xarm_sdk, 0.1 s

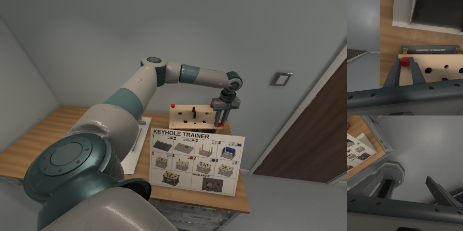R 467 -234 502, 0 0 -100, 0 -100 0, 128. L 665 288 187, 0 0 -100, -82 57 0, 26. Base. Head 47 41. Camera 113 62 723, 51 56 -66, 74 -68 0
right.set_servo_cartesian([466.8, -234.2, 501.7, -179.8, 0.1, 0.0])
right.set_gripper_position(850)
left.set_servo_cartesian([665.0, 288.2, 187.5, -179.8, 0.0, -124.7])
left.set_gripper_position(176)
base.move(0.0, 0.0, 0.0)
head.move(47.4, 41.0)

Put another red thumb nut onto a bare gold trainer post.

right.set_servo_cartesian([466.8, -234.3, 501.7, -179.8, 0.0, 0.0])
left.set_servo_cartesian([665.2, 288.6, 186.4, -179.8, 0.0, -161.7])
left.set_gripper_position(0)
